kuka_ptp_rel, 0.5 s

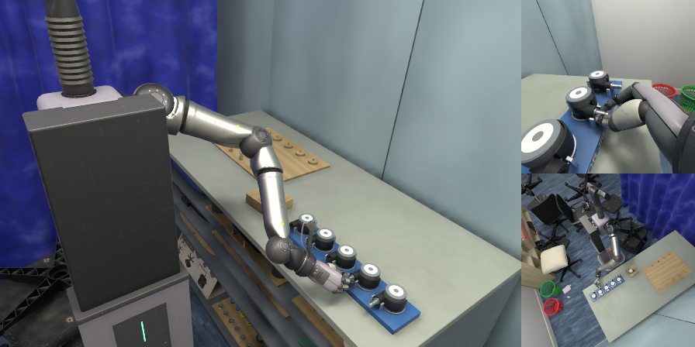R joints 134 117 -96 83 4 59 132, -371 -472 47, -4 -82 -57, -100 5 -1, 1, tips 13 28 105, 14 47 106, 6 38 54, -9 36 48. Torso joints 800. Base. Camera -814 129 763, 70 -50 -51, -56 -83 4

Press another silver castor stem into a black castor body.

PTP_REL {A1 2.06, A2 0.67, A3 -2.62, A4 1.27, A5 0.68, A6 1.78, A7 0.95}
GRIP(0.5)
